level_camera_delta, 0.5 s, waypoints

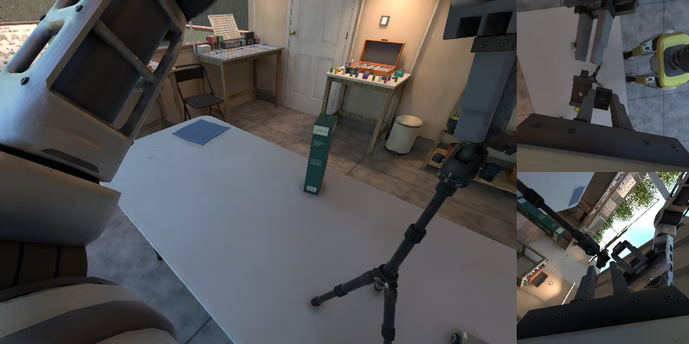R 275 116 154, -46 -1 89, -73 -57 -39, 25. L 210 92 194, 10 98 -18, -89 1 -46, 27. Base. Camera 624, 0 61 79, 100 0 0

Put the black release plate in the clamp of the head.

R500500500 L528505515500501500492 B500500500
